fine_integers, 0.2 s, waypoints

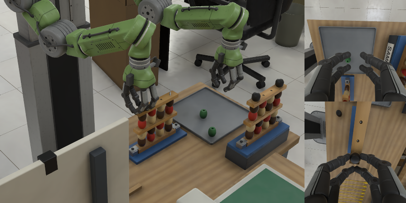R 474 -73 186, 0 0 -100, 98 18 0, 19, tips 18 -17 145, 18 17 146, -18 3 146, -18 -7 146. L 510 293 138, 0 0 -100, 100 1 0, 22, tips 19 19 147, 18 -19 146, -18 -19 147, -18 19 146. Base. Camera 1361 -854 1019, -60 57 -57, 67 74 3
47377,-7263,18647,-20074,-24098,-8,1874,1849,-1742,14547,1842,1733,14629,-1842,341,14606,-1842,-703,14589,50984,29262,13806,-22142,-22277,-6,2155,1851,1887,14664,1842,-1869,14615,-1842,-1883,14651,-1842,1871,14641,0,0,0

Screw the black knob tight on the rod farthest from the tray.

47066,-7249,18673,-22195,-22159,8,248,1854,533,13380,1842,-1867,12553,-1842,-3053,12149,-1842,2652,12323,50969,29289,13812,-22142,-22278,-12,2144,1856,1833,14662,1842,-1791,14626,-1842,-1891,14646,-1842,1804,14642,2,-1,-1
